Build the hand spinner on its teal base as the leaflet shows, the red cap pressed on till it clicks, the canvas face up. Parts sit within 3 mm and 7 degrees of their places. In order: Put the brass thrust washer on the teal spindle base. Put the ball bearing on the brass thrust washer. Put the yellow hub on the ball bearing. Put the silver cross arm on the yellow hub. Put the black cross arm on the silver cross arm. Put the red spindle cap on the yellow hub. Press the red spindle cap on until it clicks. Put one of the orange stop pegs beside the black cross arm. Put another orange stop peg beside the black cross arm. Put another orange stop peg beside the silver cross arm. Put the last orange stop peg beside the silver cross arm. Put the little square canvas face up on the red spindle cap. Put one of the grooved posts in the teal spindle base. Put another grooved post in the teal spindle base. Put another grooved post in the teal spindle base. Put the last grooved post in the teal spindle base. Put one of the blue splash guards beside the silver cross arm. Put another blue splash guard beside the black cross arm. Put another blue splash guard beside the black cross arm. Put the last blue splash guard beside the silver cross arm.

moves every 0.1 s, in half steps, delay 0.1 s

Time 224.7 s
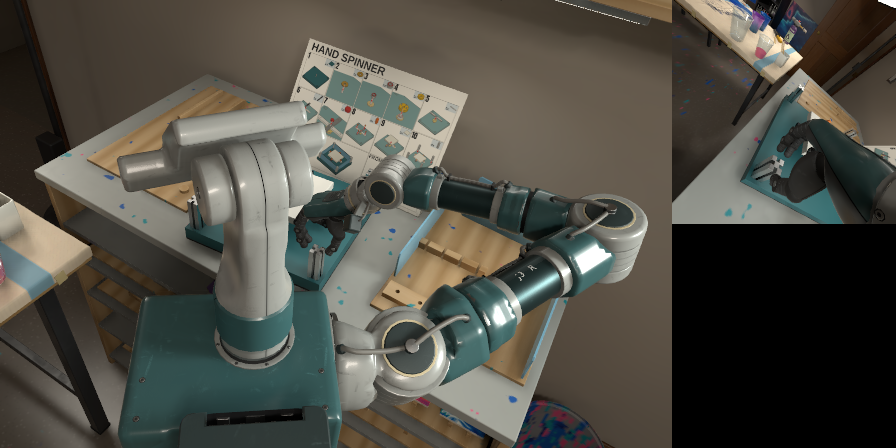C543 R509685430496600500410497544033t515523624i524571625m507570625r490541565l478539560e603624381

R570458539499504498500
R587472549499504498500
R593484553499504498500
R593494553499504498500
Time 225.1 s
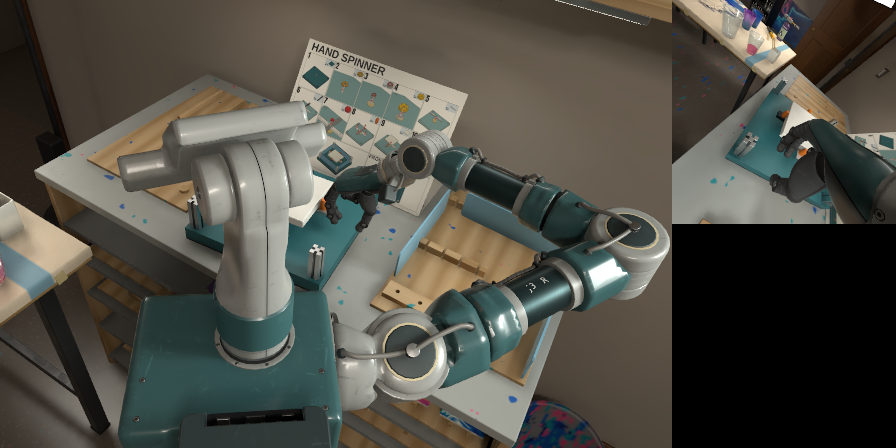C543 R525677439497600499411498546033t515523624i524571625m507570625r490541566l478539560e606624374

R591500554499506498500
R591506554
R593510553501504497500e500502500
R593518553500504496500e498502505
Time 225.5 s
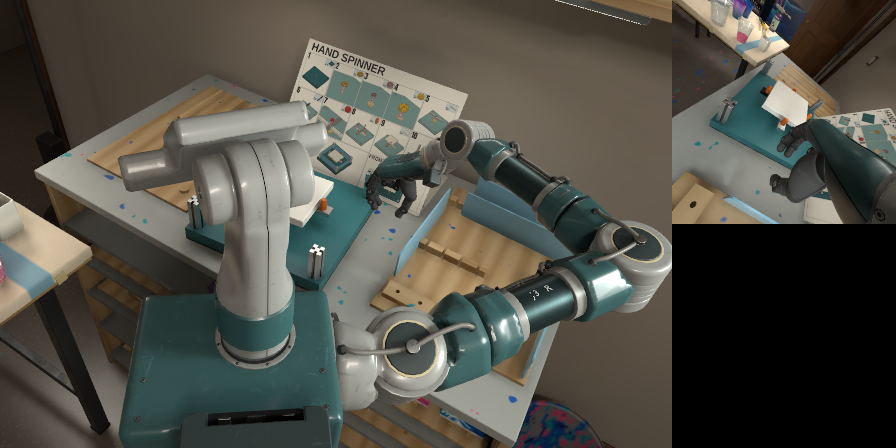C543 R545678451497600499413499549033t515523624i524571625m507570625r490541566l478539560e608628371

R591522552500506496500e494504516
R582536547e492506517
R570546539501504497500e490506522
R549548527
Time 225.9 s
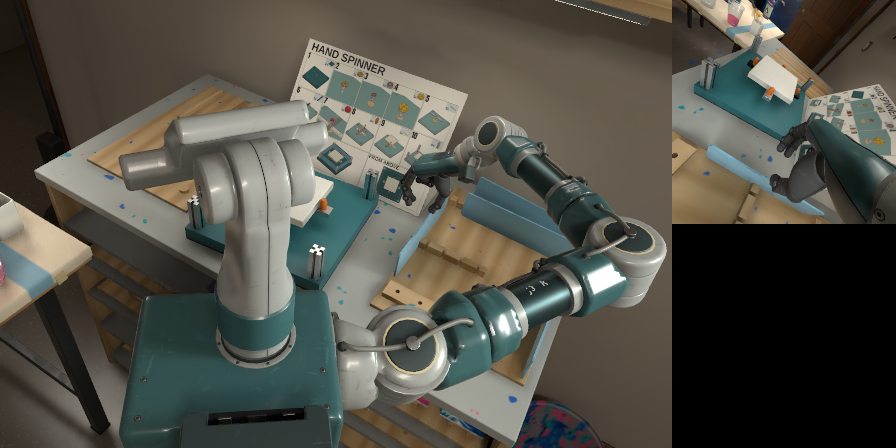C543 R563684462499600498414500552033t515523624i524571625m507570625r490541566l478539560e607628374

R525540511
R505526502
hold
hold
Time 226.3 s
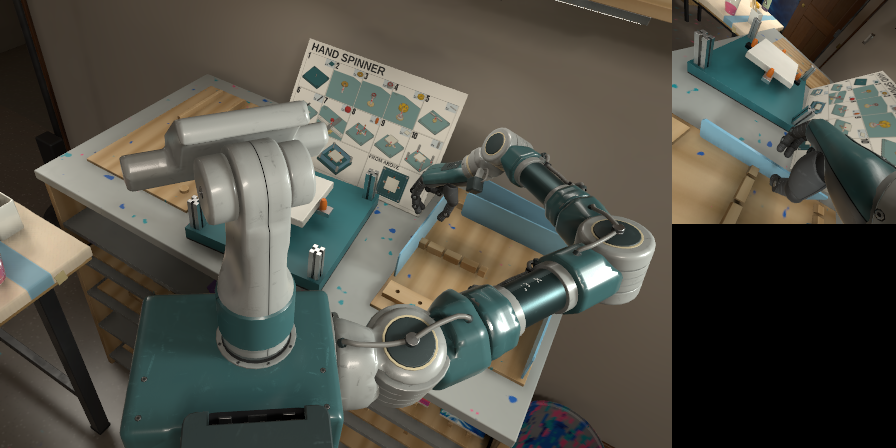C543 R569692465500600498415500552033t515523624i524571625m507570625r490541566l478539560e606630376

hold
hold
R498498496
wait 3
R494504496t500504500i500495500m500495500
R491512495502502499500
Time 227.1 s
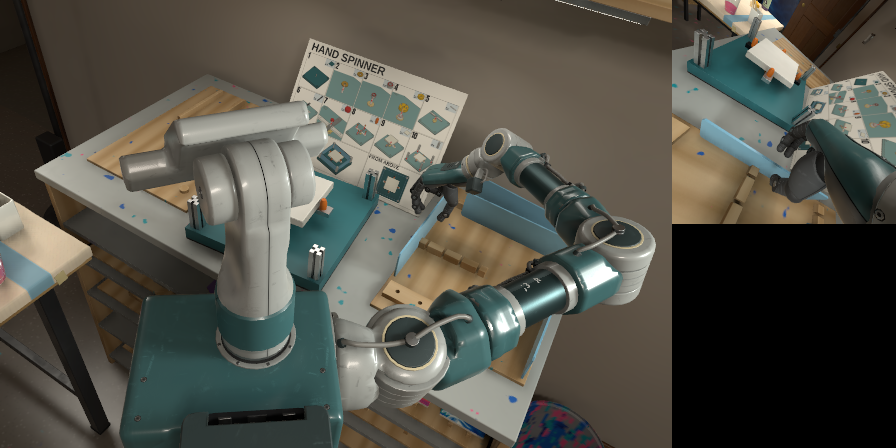C543 R569692465500600499415500552033t515523624i524571625m507570625r490541566l478539560e606630376

R491524495t500504500i500494500m500495500
R494530496t500503500i500495500m500495500
R497528497t500503500
R497518499t500503500
